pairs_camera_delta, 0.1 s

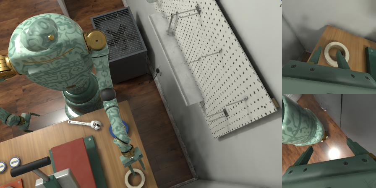R -777 219 1695, 47 24 85, -13 97 -21, 110. L -13 411 1228, 40 85 35, -87 47 -15, 48. Camera 2252, 0 -33 -95

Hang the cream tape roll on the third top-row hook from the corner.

R: position x=+0 y=+0 z=+0 | L: position x=+5 y=+8 z=+9 rotation rx=+0.0 ry=+0.0 rz=-0.2
